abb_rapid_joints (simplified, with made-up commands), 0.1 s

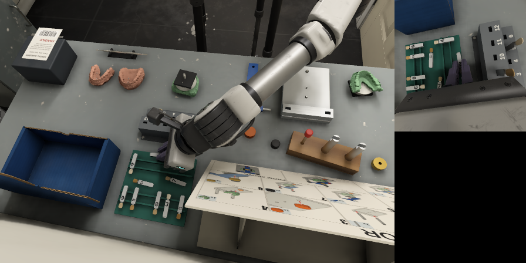R joints -31 87 97 83 63 59 56, 797 -241 20, -7 -60 -80, -99 14 -1, 8. Torso joints 647. Base. Camera 1018 -112 609, -42 -7 -90, 2 100 -9
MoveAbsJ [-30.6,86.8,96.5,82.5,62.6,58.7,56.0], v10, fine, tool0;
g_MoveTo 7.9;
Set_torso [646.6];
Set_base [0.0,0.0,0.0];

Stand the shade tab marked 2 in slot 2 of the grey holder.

MoveAbsJ [-31.2,88.4,95.7,84.2,62.8,58.9,55.5], v80, fine, tool0;
g_MoveTo 0.3;
